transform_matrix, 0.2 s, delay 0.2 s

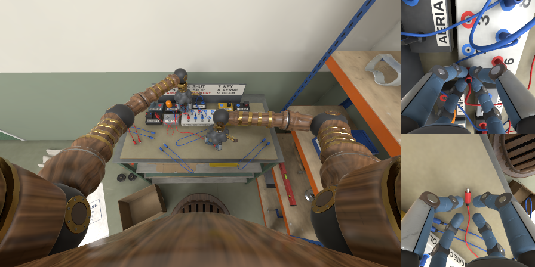R 516 -99 79, 1 0 -100, -22 98 0, 33, tips 0 -26 179, 26 0 178, 0 26 179, -26 0 178. L 792 111 85, -5 -1 -100, -70 -71 4, 12, tips 0 15 179, 15 0 179, -1 -16 180, -17 1 180. Base. Head 0 60. Camera 106 -1 919, 50 0 -87, 0 -100 0
right matrix: -0.976 -0.218 0.007 0.516 -0.218 0.976 0.001 -0.099 -0.008 0.000 -1.000 0.079; gripper: 0.033; thumb: 0.000 -0.026 0.179; index: 0.026 0.000 0.178; middle: 0.000 0.026 0.179; ring: -0.026 0.000 0.178
left matrix: 0.709 -0.703 -0.048 0.792 -0.705 -0.709 -0.013 0.111 -0.024 0.043 -0.999 0.085; gripper: 0.012; thumb: 0.000 0.015 0.179; index: 0.015 0.000 0.179; middle: -0.001 -0.016 0.180; ring: -0.017 0.001 0.180
base: 0.000 0.000 0.000
head: -0.001 1.047

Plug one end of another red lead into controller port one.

right matrix: -0.980 -0.197 0.006 0.500 -0.197 0.980 0.006 -0.126 -0.007 0.004 -1.000 0.040; thumb: 0.000 -0.027 0.179
left matrix: 0.703 -0.710 -0.048 0.793 -0.711 -0.703 -0.020 0.110 -0.020 0.048 -0.999 0.118; gripper: 0.042; thumb: 0.000 0.032 0.179; index: 0.033 0.000 0.179; middle: 0.000 -0.034 0.179; ring: -0.033 0.000 0.179
head: 0.001 1.048
